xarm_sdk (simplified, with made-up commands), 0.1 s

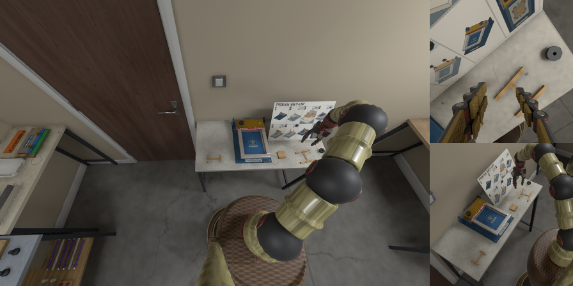R 600 -430 968, 1 1 -100, -53 -85 -1, 52. Base. Camera 46 188 1895, 48 2 -87, 5 -100 0
arm.set_servo_cartesian([600.4, -430.3, 968.4, -179.2, 0.1, -31.9])
arm.set_gripper_position(337)
base.move(0.0, 0.0, 0.0)

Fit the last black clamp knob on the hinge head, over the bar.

arm.set_servo_cartesian([591.5, -491.7, 955.1, -179.6, -0.1, -23.4])
base.move(0.0, 0.1, 0.0)
